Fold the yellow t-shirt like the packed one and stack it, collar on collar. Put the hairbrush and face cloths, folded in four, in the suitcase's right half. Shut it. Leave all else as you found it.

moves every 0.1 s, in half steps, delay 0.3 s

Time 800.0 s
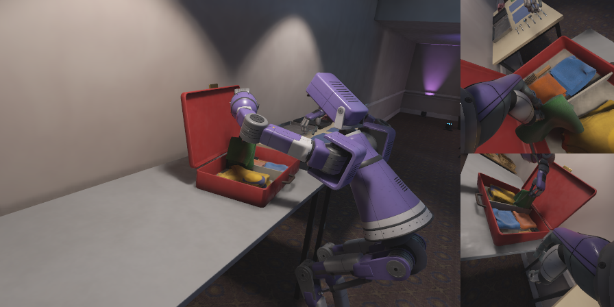C518 R624607696492600498403492479030t515524624i521569625m504569625r488570622e711590674 L529609632486595473455469416002t515465625i522448626m504450626r487453622e531574557

L519532535486500507500
L520532537486500507500
L520528537487500506500m501516491
L520528537490500507500
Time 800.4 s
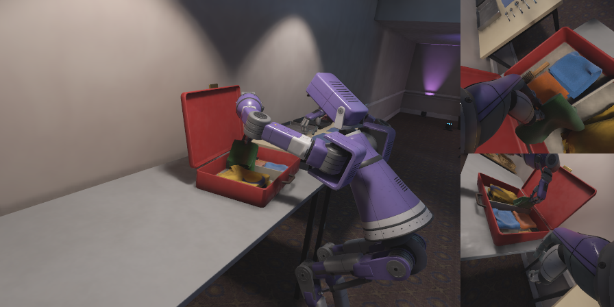C518 R624607696492600498403492479030t515524624i521569625m504569625r488570622e711590674 L533615640479590462458456421002t515465625i522448626m504450626r487453622e535574569

L519528535490500507500
L520526532491500504500
L518524531495500503500e531504540
L514518524
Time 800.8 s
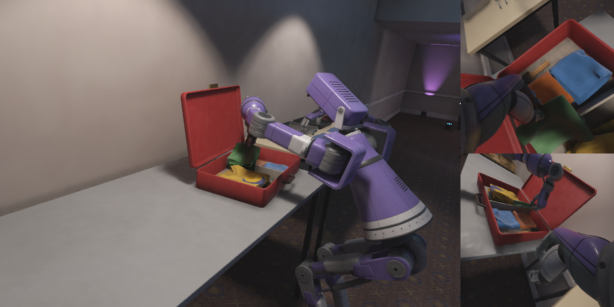C518 R624607696492600498403492479030t515524624i521569625m504569625r488570622e711590674 L537621647475585453460447425001t516465625i522448626m504450626r487453622e541576581

L511510517499500503500
L506506508
L502502504
hold
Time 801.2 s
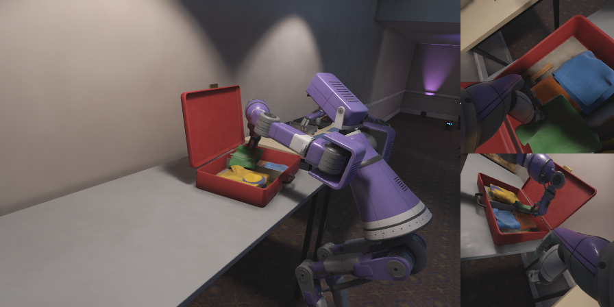C518 R624607696492600498403492479030t515524624i521569625m504569625r488570622e711590674 L541626653474582450462443427001t516466625i522448626m504450626r487453622e548578589

hold
hold
hold
hold
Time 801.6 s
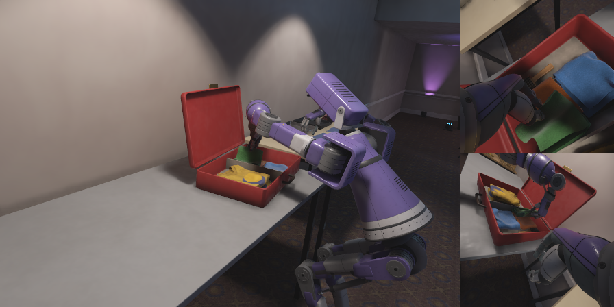C518 R624607696492600498403492479030t515524624i521569625m504569625r488570622e711590674 L541627654473582449462443428001t516466625i522448626m504450626r487453622e549578590

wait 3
L503502505
L505506511502500499500
L509510518505500497500
L511512522507500496500
L512516521506500495500
L511518519509500496500
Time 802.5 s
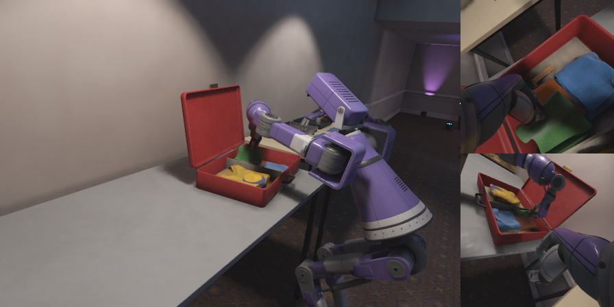C518 R624607696492600498403492479030t515524624i521569625m504569625r488570622e711590674 L542627656473583450462444427001t516466625i522448626m504450626r487453622e549579591

L508518516511502495500
L507516514511500495500
L505514511509500496500
L504510507507500496500
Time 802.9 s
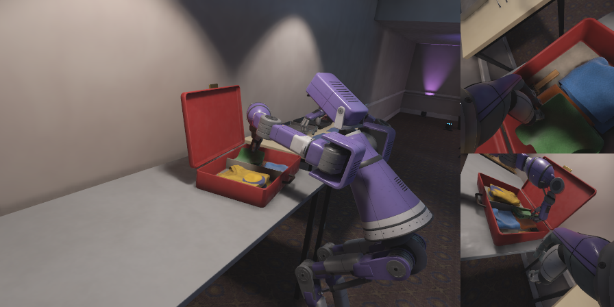C518 R624607696492600498403492479030t515524624i521569625m504569625r488570622e711590674 L545631661476586456460450424001t516465625i522448626m504450626r487453622e550581592

L502506504
hold
hold
hold
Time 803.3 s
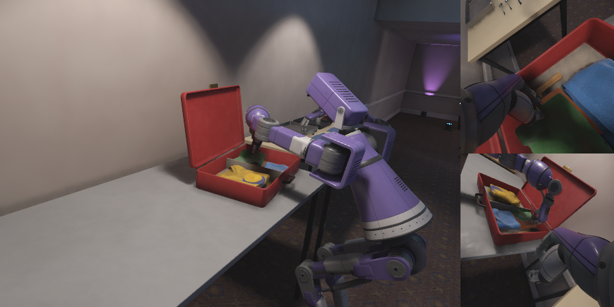C518 R624607696492600498403492479030t515524624i521569625m504569625r488570622e711590674 L546634663479590461458456421001t516465624i522448626m504450626r487453622e548583591

L501500502502500499500
L503502505504500498500
L503502505505500497500
L504502505
L502502504503500496500
hold
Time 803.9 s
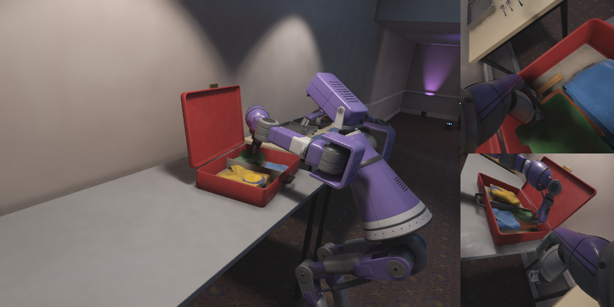C518 R624607696492600498403492479030t515524624i521569625m504569625r488570622e711590674 L546634663480590462458457420001t516465624i522448626m504450626r487453622e548584591

L500500500500500500500
hold
hold
L500498500504500498500t506454474i495532483
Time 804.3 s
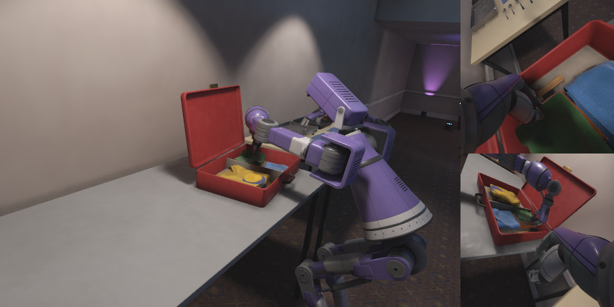C518 R624607696492600498403492479030t515524624i521569625m504569625r488570622e711590674 L546635664481591464457460419001t516465624i522447626m504450626r487453622e548585590

L500496500507500496500t504465483i497521490m500507494r500494501
L500496500507500496500t501491496i499500498m499491498r499483501
L500498500507500496500t500511500i499484499m500482499r499479501
L500498500507500496500t500515500i500485498m501484499r501486499
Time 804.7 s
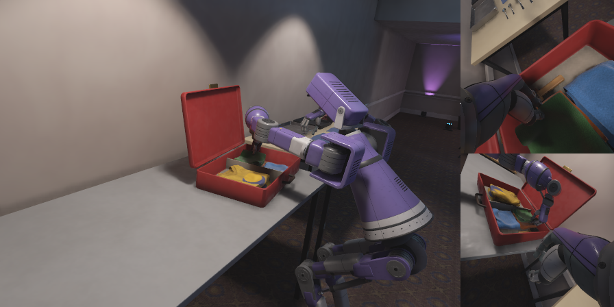C518 R624607696492600498403492479030t515524624i521569625m504569625r488570622e711590674 L547634664481592465457460419001t516465624i522447626m504450626r487453622e547584590

L500498500508500494500t500517501i499483498m501486500r501490499
L500496500508500494500t500508500i500492499m500494500
L500498500507500496500t500501500i500498500m500498500
L500498500507500496500i500502501m500501500
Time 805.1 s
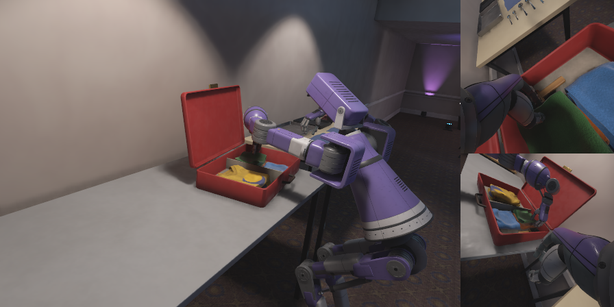C518 R624607696492600498403492479030t515524624i521569625m504569625r488570622e711590674 L547634664483594470456466417022t515472624i521435625m504434625r487433622e545585587

L500496500507500496500
L501490502509500496500
L503484505511500495500e491492487
L504474505514500493500
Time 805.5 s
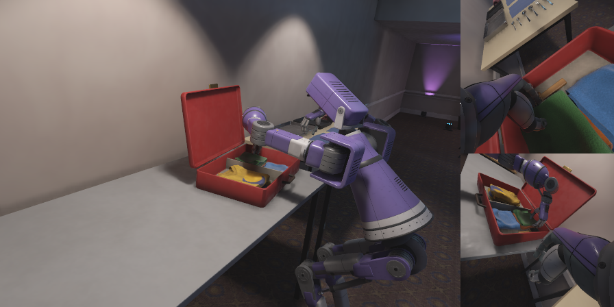C518 R624607696492600498403492479030t515524624i521569625m504569625r488570622e711590674 L547633665487596475455472415036t515478624i521428625m504428625r487428622e542586584

L504466503513500491500
L502462499512500492500
L501464493511502495500
L503464487509502496500
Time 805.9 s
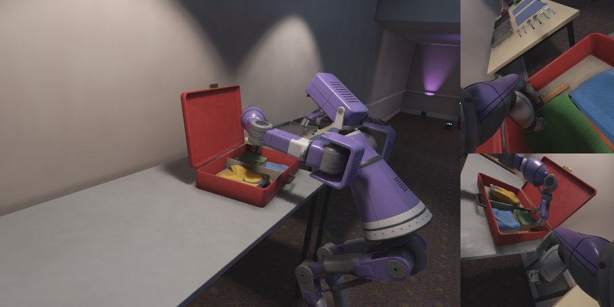C518 R624607696492600498403492479030t515524624i521569625m504569625r488570622e711590674 L548630666490598483454480413035t515478624i521429625m504428625r487428622e540585581

L501466484507502496500
L500468482505500497500
L499474480505500496500
L498480483
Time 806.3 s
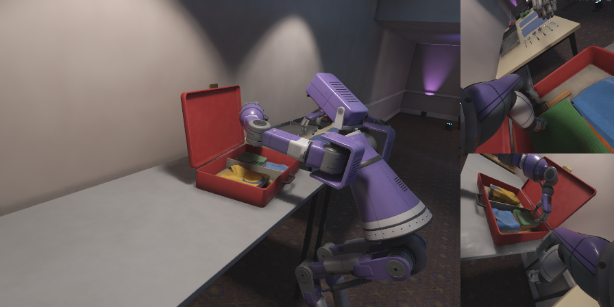C518 R624607696492600498403492479030t515524624i521569625m504569625r488570622e711590674 L548622665495599491453489413035t515478624i521429625m504428625r487428622e537584577

L500488487504502498500
L501494493
hold
hold
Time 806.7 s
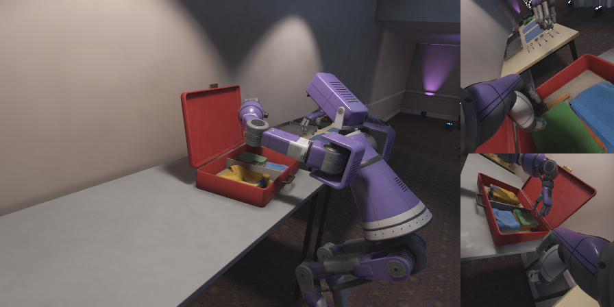C518 R624607696492600498403492479030t515524624i521569625m504569625r488570622e711590674 L548617661497600494452494412035t515478624i521429625m504428625r487428622e535583572

R487492502494504501500t500498500i500503500m500503500r500503500 L497496490500498500500
R472484502487508502500t500492500i500508500m500508500r500508500 L494490478500494500500
R458478505480512505500t500487500i500513500m500513500r500513500 L490484465502492499500e485486461
R450474507476516505500t500484500i500516500m500516500r500515500 L490480456504490498500
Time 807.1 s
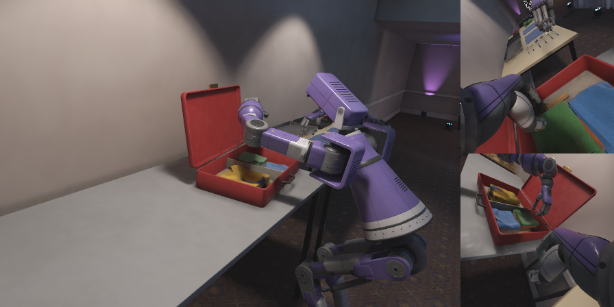C518 R624607696492600498403492479030t515524624i521569625m504569625r488570622e711590674 L548616660497600496452495413035t515478624i521429625m504428625r487428622e534583571

R445470507473518504500t500485500i500515500m500515500r500515500 L491478449502490499500
R444470508474518506500 L489482445501490497500
R444472508474520506500 L485482443501490497500
R446474509474518506500 L487484442502490499500
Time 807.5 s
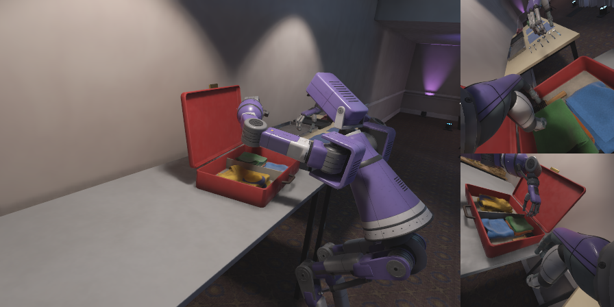C518 R616603697489598486401487489056t515512624i521582626m504582626r487583622e704589678 L547613654498600497456496410035t515478624i521429625m504428625r487428622e531581563

R446474509474518506500 L488484439502490499500
R444476509474518506500 L486486436502490499500
R446478509474518506500 L484490436502490499500e494498429
R447478510474518506500 L485492434502488499500e497500430
